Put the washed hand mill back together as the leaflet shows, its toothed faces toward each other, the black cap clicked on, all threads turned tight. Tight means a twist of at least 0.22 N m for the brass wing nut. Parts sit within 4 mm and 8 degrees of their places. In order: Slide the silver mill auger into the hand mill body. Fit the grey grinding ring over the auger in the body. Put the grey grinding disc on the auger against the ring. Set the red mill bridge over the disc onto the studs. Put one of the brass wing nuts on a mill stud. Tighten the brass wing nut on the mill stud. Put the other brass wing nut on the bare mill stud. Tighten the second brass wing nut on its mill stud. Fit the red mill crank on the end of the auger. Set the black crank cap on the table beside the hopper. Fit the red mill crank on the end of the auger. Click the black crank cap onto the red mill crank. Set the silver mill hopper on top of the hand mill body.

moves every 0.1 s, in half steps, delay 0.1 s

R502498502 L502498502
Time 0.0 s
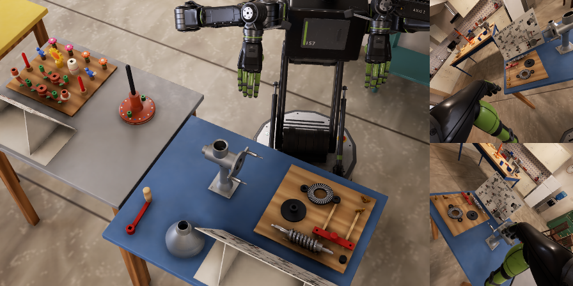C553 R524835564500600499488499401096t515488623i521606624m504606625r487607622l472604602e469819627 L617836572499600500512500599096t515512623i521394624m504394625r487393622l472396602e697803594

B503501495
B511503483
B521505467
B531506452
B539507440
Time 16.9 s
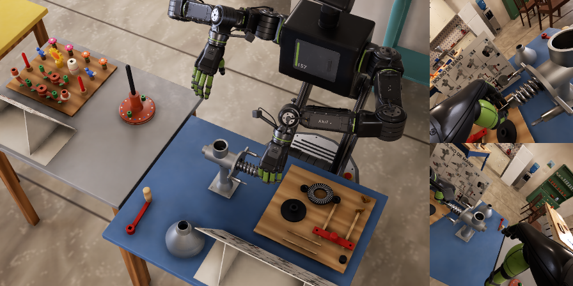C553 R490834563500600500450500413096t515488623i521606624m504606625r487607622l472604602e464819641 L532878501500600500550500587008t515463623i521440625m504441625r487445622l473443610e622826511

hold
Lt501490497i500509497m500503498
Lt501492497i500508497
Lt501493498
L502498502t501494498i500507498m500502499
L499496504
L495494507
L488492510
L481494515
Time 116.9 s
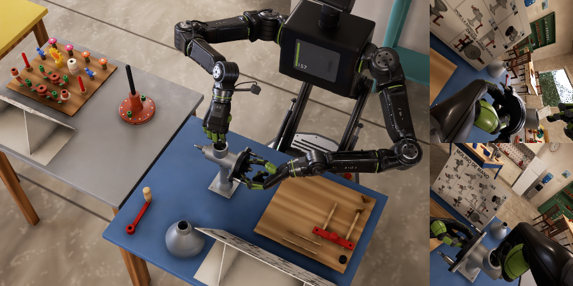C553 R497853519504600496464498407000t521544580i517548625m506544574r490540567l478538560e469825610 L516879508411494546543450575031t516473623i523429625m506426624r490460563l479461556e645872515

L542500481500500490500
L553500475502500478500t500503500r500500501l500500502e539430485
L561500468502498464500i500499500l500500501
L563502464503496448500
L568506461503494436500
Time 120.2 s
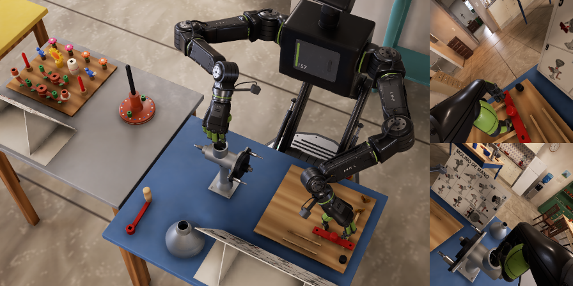C553 R497853519504600496464498407000t521544580i517548625m506544574r490540567l478538560e469825610 L585904462500600500413500549045t515483624i524424625m506423625r490460566l479461559e630836509

L500534502
L500522502
L502512502
L502506502
hold
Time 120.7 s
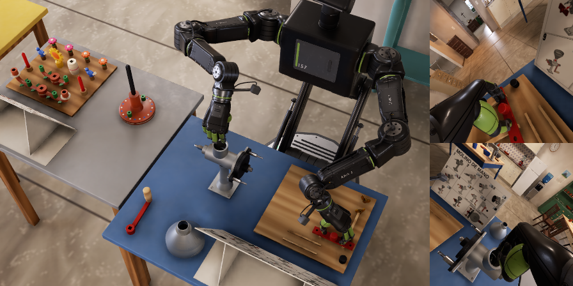C553 R497853519504600496464498407000t521544580i517548625m506544574r490540567l478538560e469825610 L585911462500600500413500549045t515483624i524424625m506423625r490460566l479461559e628841509

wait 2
Lt500495500i500505500m500505500
hold
Li500505500m500505500
Lt500496500i500505500m500505500
Li500505500m500505500
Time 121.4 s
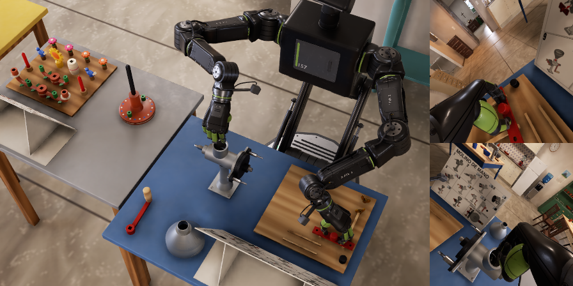C553 R497853519504600496464498407000t521544580i517548625m506544574r490540567l478538560e469825610 L585911462500600500413500549037t515479624i524427625m506428625r490460566l479461559e628842509

Lt500496500i500505500m500505500
Lt500496500i500505500m500505500
Lt500496500i500506500m500505500
Lt500496500i500506500m500505500
Lt500496500i500506500m499500500
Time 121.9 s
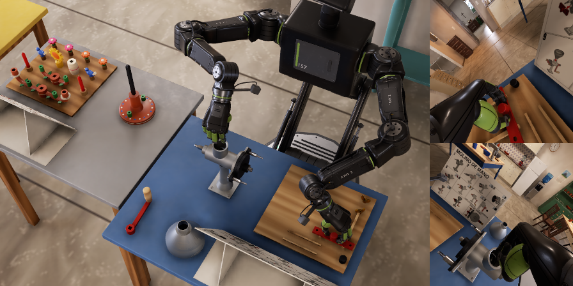C553 R497853519504600496464498407000t521544580i517548625m506544574r490540567l478538560e469825610 L585911462501600500413500549024t515474624i524434626m506435625r490460566l479461559e628841509

Lt500496500i500506500m500499500
Lt500501500i500506500
Lt500497499i499503499m500503499
Lt501492498i499504498m500505499r500500498l500500499
Lt501486496i498506497m500507497r500500497l501500497
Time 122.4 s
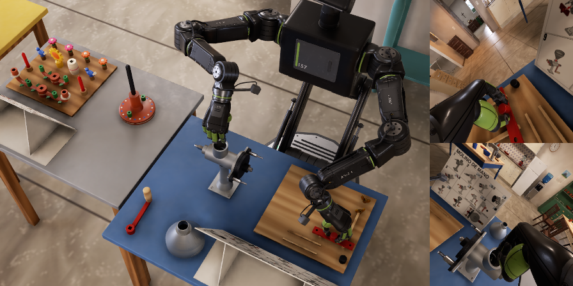C553 R497853519504600496464498407000t521544580i517548625m506544574r490540567l478538560e469825610 L585911462501600500413501549019t515472624i524439626m506437625r490460566l479461559e628841509

Lm500506498
Lt501487497i499507498r500500497l501499497
Lr500500497
Ll500500498
Lr500500497l500500498
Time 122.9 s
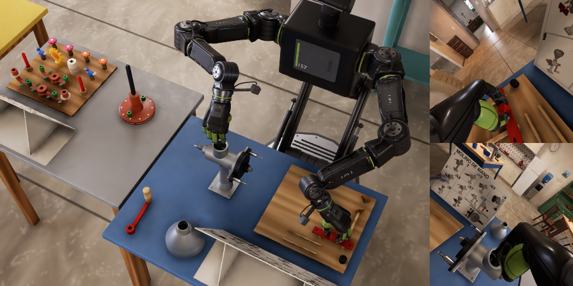C553 R497853519504600496464498407000t521544580i517548625m506544574r490540567l478538560e469825610 L585911462500600500413500549017t515470624i524440625m506437625r491460561l479460555e628842509

hold
L502496502m499507498r500499497l500499498
L502490502
L502480502501504504500
L499468504504512513500r499499499l500499498
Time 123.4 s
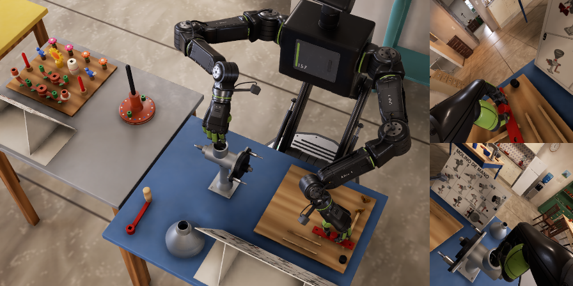C553 R497853519504600497464498407000t521544580i517548625m506544574r490540567l478538560e469825610 L585911462500600501413500549016t515470624i524440625m506438626r491459557l479459552e628841509

L492462509508524522500e549472501
L485458514512536533500
L474456522513542543500r500498499
L462458530512544549500
L451462538509546552500
